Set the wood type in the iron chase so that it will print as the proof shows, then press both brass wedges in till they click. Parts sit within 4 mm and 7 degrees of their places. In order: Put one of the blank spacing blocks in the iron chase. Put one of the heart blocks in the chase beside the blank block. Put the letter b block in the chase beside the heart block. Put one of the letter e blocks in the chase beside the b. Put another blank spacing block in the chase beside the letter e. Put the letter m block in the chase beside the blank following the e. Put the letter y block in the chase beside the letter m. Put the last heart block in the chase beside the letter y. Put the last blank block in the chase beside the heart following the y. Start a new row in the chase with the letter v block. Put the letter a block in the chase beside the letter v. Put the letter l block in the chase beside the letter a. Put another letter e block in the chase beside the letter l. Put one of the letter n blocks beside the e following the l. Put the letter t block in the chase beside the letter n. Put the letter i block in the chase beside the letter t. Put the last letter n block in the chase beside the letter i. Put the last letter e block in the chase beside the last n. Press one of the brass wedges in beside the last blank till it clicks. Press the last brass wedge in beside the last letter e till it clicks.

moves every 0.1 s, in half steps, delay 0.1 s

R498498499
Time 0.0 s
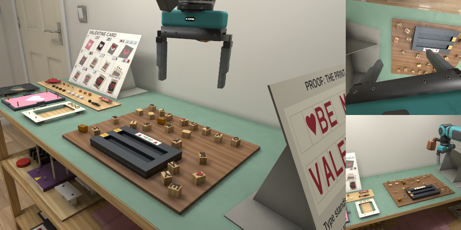C521 R510531370500600500408500538110

R501490498500496500500
R506478496500490500500
R520452494498476499500
R535426490496460500500
R557404487493444501500
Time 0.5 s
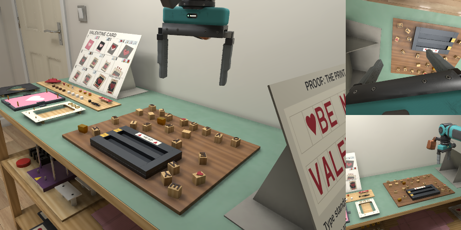C521 R511529370500600500406500534110

R578390483491434500500
R600390480491426500500
R616398477489424499500
R631412474489422499500
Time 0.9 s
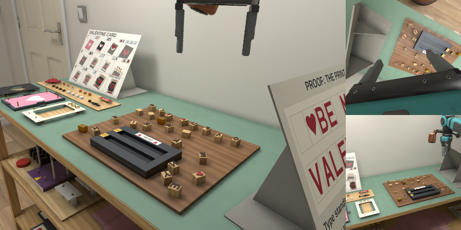C521 R521514368500600496400501504110

R640426474490422498500
R649442474491422496500
R653454474491420496500
R650468475490424493500
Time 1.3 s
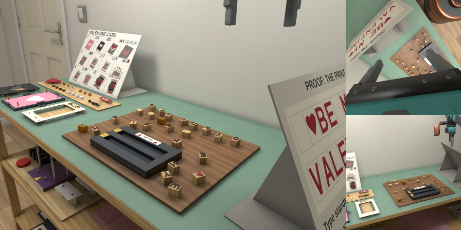C521 R541502364503600493407500464110

R642478477492428494500
R621488481492440494500
R593492485494454495500
R561496491495470496500
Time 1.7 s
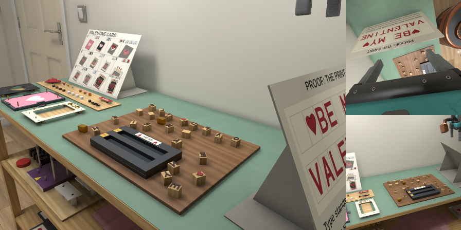C521 R563498361509599491427500432110

hold
R513496495
hold
hold
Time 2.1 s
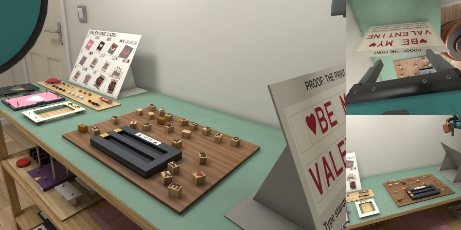C521 R571498360511599490436500423110

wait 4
R495496497
R494494499
hold
hold
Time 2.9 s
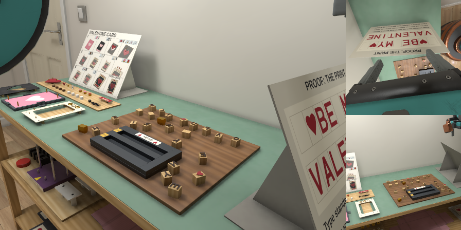C521 R571498360512599490436500423110

R496496498
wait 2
R486502507500504500493
R475510521500510500486
R451524544502522501500
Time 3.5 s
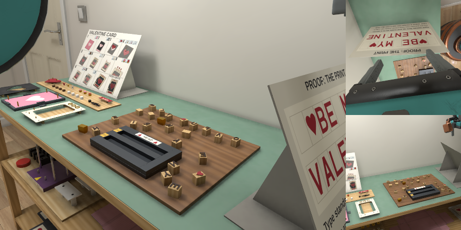C521 R571498360512599490436500423110

R432538566504532502493
R412552585505542503500
R400562597505548504493
R393572603505552504500
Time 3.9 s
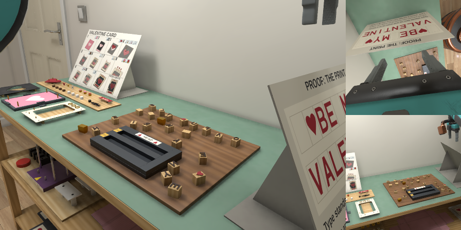C521 R563503368510599490426500433089

R392580606505554503493
R394588605505554503500
R396594602507556503493
R399600599507556503500
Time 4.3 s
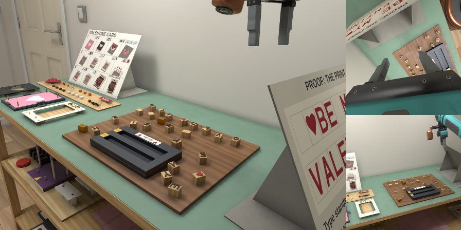C521 R550513382506599490412500452075

R404606594508556502493
R405612591508554502500
R412618587508554502493
R417626581508554502500
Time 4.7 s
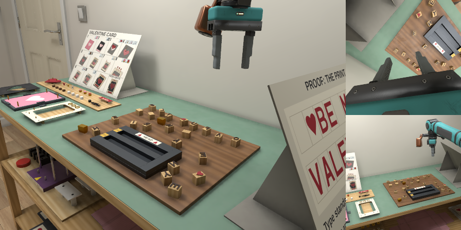C521 R534530399502600492401500483061

R423632577506556501493
R431640569507556499500
R436644563507554499493
R446640555507552499500
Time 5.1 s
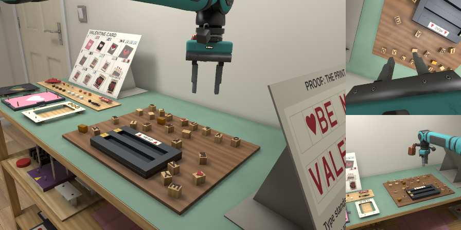C521 R522550411500600494401500511047

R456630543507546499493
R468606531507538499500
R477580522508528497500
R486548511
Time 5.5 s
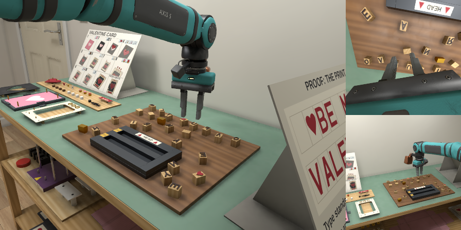C521 R516568418499600497406500534033

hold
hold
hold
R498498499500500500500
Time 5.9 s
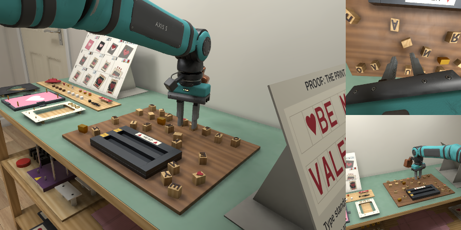C521 R514577420500600500410500543033

hold
R495496497500498500500
R475486482500488500500
R451480467500474500500
R431486453500464500500
